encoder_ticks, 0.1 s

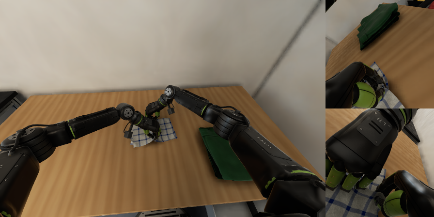R joints 65 11 -72 50 96 -62 -63, 566 3 842, 1 1 -100, 3 100 1, 0, tips 17 47 121, 23 59 126, 4 57 125, -12 53 122, -27 55 110. L joints 66 28 -87 86 94 -51 -43, 456 11 839, 0 0 -100, 2 100 0, 0, tips 16 -47 121, 23 -59 125, 4 -56 124, -13 -55 122, -28 -56 109. Torso joints 448. Base. Head -6 46. Camera 105 -8 1418, 69 -7 -72, -10 -100 0
2789,2174,1230,2614,3139,1341,1337,0,17,47,121,23,59,126,4,57,125,-12,53,122,-27,55,110,2800,2369,1063,3024,3120,1469,1555,0,16,-47,121,23,-59,125,4,-56,124,-13,-55,122,-28,-56,109,448,0,0,2048,1983,2570

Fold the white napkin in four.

2805,2185,1234,2642,3137,1326,1363,0,19,67,111,20,42,119,5,49,121,-12,52,122,-27,54,110,2827,2376,1057,3042,3135,1461,1572,0,19,-66,111,20,-42,118,5,-51,122,-13,-54,121,-28,-56,109,448,0,0,2048,1985,2570
